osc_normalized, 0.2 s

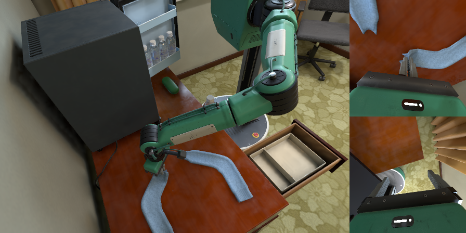R 471 -430 989, 0 0 -100, 0 -100 0, 110. L 654 500 803, 0 0 -100, 66 75 0, 3. Base. Camera 655 862 1498, -15 -65 -75, -94 32 -9

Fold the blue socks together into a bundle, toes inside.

[0.000, 0.000, 0.000, 0.000, 0.000, 0.000, -1.00, 0.060, 0.081, 0.263, 0.000, 0.000, 0.000, 0.93, 0.000, 0.000, 0.000]
